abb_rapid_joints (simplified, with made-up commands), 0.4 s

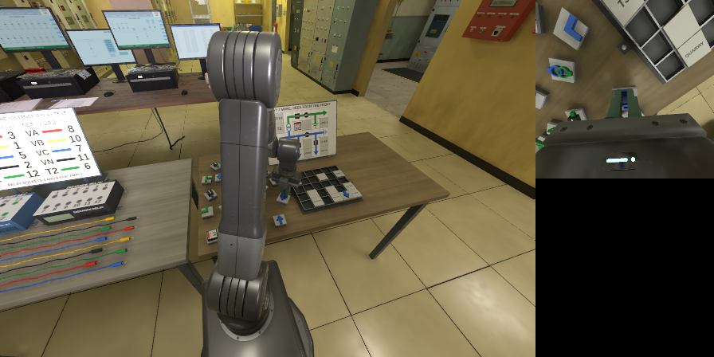R joints 27 32 102 0 45 13, 397 -242 882, 0 0 -100, -65 -76 0, 9. Torso joints 423. Base. Head -16 43. Camera -90 -24 1469, 70 -20 -69, -28 -96 0
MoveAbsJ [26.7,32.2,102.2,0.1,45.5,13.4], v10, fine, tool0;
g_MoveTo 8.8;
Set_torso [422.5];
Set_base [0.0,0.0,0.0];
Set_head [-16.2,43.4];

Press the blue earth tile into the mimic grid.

MoveAbsJ [34.3,35.4,92.0,0.0,52.3,-23.5], v200, fine, tool0;
g_MoveTo 0.0;
Set_base [0.2,0.0,0.0];
